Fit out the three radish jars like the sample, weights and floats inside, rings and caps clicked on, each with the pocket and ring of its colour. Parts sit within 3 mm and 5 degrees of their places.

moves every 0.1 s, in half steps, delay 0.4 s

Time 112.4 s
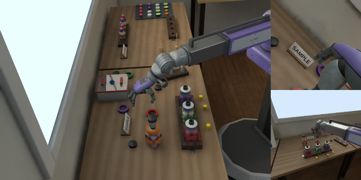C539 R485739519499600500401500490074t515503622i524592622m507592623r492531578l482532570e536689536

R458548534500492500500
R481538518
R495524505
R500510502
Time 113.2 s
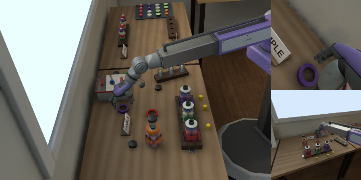C539 R462757536501600500403501475074t515503622i524592622m506592623r492531578l482532570e511704554

hold
R502496500
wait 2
R502498502
hold
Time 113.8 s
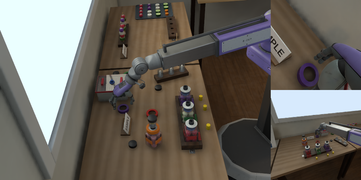C539 R462757536501600500403501476074t515503622i524592622m506592623r492531578l482532570e511705553

hold
R502512500498498502500t500503500i500490501m500496500
R502526500t500507500i500487501m500492500
R500526500t500510500i500485501m500490500
R500514502t500510500i500489500m500489500
Rt500508500i500496500m500489500
R502500502t501501500i499498500m500499500
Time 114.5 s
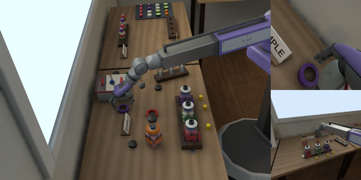C539 R462758536500600500403500475072t515503622i524590622m506591623r492531578l482532570e512705553

Rt502513498i498492499m500496499r500499496l501500498
Rt502525495i498486498m499490497l501499496
Rt502527494i498484498m499488497r500499496l502499496
Rt502530493i498479497m500483496r500499496l502499496
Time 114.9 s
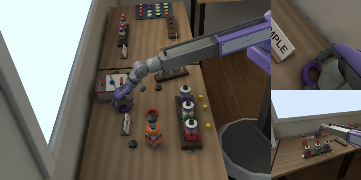C539 R462762536500600499403499475053t514511622i524578623m506579623r492531578l482532570e512709554

Rr500499496l501499496
Rr500499496l501499496
Rt502530492r500499496l501499496
R502494502r500499496
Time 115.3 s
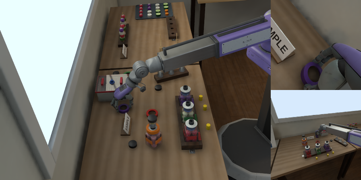C539 R462762536500600499403500475050t515513622i524578623m506579623r492530575l483531566e512709553

R502484502
R513470502500506500500r500499496l500501499
R533454502502514500500
R555446502502524498500
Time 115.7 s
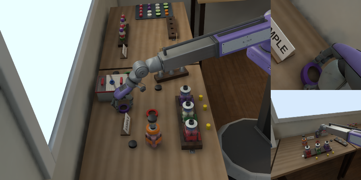C539 R462762536500600499403500475050t515513622i524577623m506578623r492529571l484530561e512709553

R572444503500534498500r500500497l500501499
R578446504499538496500
R582450503499540496500
R582454503501540496500
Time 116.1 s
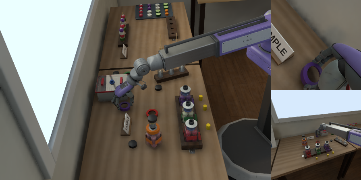C539 R464757536500600500402500479050t515513623i524577623m506579623r492528567l484530559e515704552

R582458503501540496500r499501498
R582458503499538496500
R582460503499538494500
R582462503499540494500
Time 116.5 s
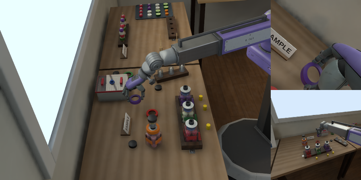C539 R479746536502600499400502504050t515513623i524577623m506579623r492528565l483531557e530695548

R582464505499540494500
R584466504499540496500
R584468504499540496500
R584470502499540494500
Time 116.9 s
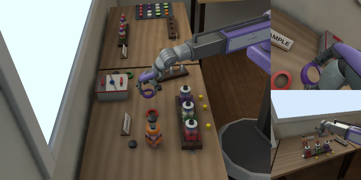C539 R496738536504600498405504531050t515513623i524577623m506579623r492529565l483531557e545687543

R582472503497538494500
R582476503497538494500
R584480502497540496500
R576490504497538496500
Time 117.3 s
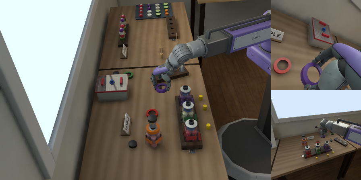C539 R513731537505600495418507556050t515513623i524577623m506579623r492529565l483531557e558681538

R568504503497532496500
R549516503499522496500
R525524501499512496500
R506520501
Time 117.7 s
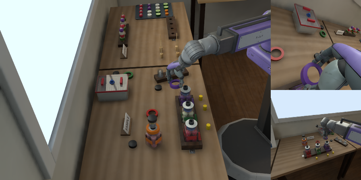C539 R529726537505600492436510576050t515513623i524577623m506579623r492529565l483531557e569677536

R500510502
hold
hold
hold
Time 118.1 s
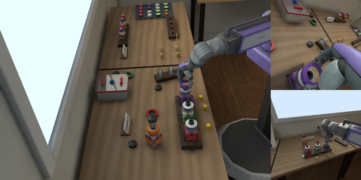C539 R540729537505599490450511586050t515513623i524577623m506579623r492529565l483531557e575679534

hold
hold
R498500502
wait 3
R501500504
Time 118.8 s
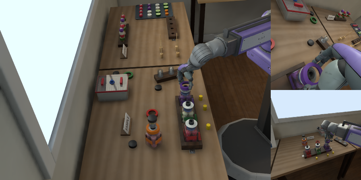C539 R540730537506599489450512586050t515513623i524577623m506579623r492529565l483531557e575680534

R499504504498500500500
R497506505494502501500
R497508505494502501500
R498508502
R500508500
R502504498
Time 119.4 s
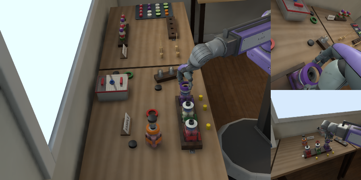C539 R539731537506599489450512586050t515513623i524577623m506579623r492529565l483531557e574680535

R504504497500500502500
R504504497505500505500
R504504499511500506500
R502506500514500508500
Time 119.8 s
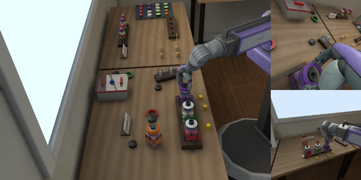C539 R539733537505599487451514586050t515513623i524577623m506579623r492529565l483531557e574682536

R502508500512500508500
R502508502507500505500
R500506502
R500504502
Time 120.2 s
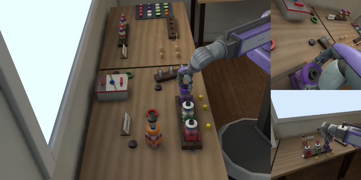C539 R539734536502599490450510586050t515513623i524577623m506579623r492529565l483531557e576683534

R500502502
hold
R500502502500500500500
Rt503532490r500500498
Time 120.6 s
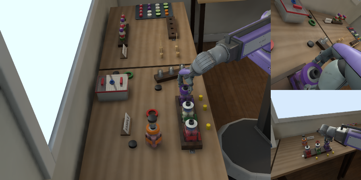C539 R539736536499600496450503587050t515513623i524577623m506579623r492529565l483531557e577686531

R500506502t505546481i497472493m499476492
R500514502t506550478i497469492m499474491
R500518502
R500522502
R498526502t505549479i495470493m499474491l501500500
R498528502t505547480i495472493m499475492
Rt504545482i496473494m500477493
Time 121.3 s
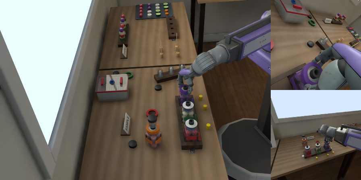C539 R539736536498600497450502587049t515513623i525577623m506578622r492529564l483531557e577686531

Rt504542484i497475494m500478493
R500516502t504541485i497475495m500479494
R500506502t504540486i497476495
R500500502
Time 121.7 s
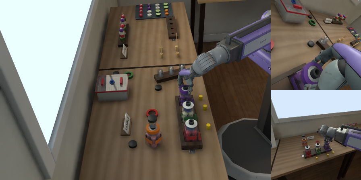C539 R539737536498600496450502587049t515513623i524577623m505578622r492528564l483531556e577687531

R500496502
hold
hold
Rt503538489i497478496m500481495
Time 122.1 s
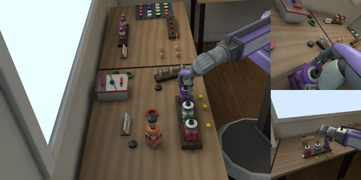C539 R539737536498600496450502587049t515513623i525577623m505578622r492528564l483531556e577687531

R500496502t501517497i499490499m500491498r500500499
Rt500499500i500501500m500501500r500500501l500500501
Rr499500500l499500500
Ri500501500m500501500r500500499l500500499
Rt500501500i500501500m500501500r500500499l501500500
Rt500499500i500502500m500502500l501500500
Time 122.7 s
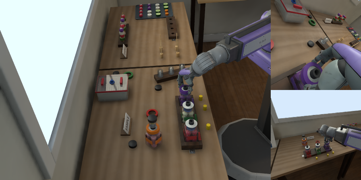C539 R539736536499600497450502587050t515512623i525577623m505578623r492528564l483531556e577686531

Rt500496499i500505500m500506500r500500502l500500502
Rt500494499i499507500m500508500r500500503l500499506
Rt500494499i499509500m501510500r499501509l500500506
Rt500495500i499509499m501510500r499501507l500501509
Ri499505499m501506500l500501505
Rt500499500m500502500r500501503
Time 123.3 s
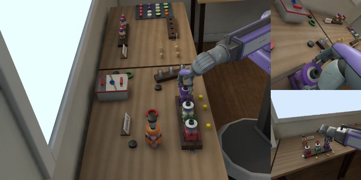C539 R539736536499600496450503587057t515509623i525581623m506583623r492528565l483531556e577686531

Rm500499500r500501503l500501502
Rm500498500r500501503
Rr500501503l500501505
R501498504r500501502
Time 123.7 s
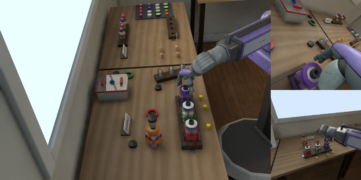C539 R539736536499600496450503587075t515503622i524591622m506594623r491529573l482531565e577686531

R501496504l500500502
R500494502l500500502
R500492502
R500490502
R500480502
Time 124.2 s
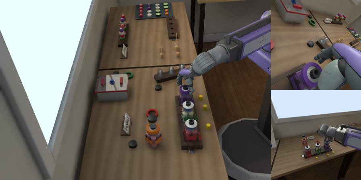C539 R539736536499600496450503587074t515503622i524592622m506593623r491531578l482532569e577686531

R500468502
R496462511
R490462524
R477472551
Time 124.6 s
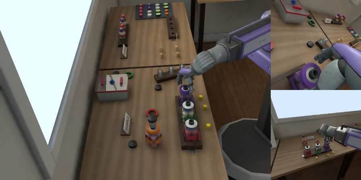C539 R539735536499600496450503587074t515503622i524592622m506593623r491531578l482532570e577685531

R462488577502502500500
R448500593502504500500
R440510601
R435516600502504500500
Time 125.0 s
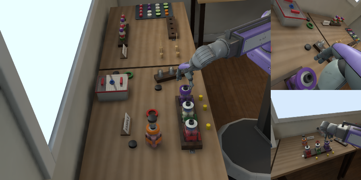C539 R538728538499600496450503587074t515503622i524592622m506593623r491531578l482532570e576679533

R429520599
R426524593502504502500
R422526592502504502500
R418528585502504502500
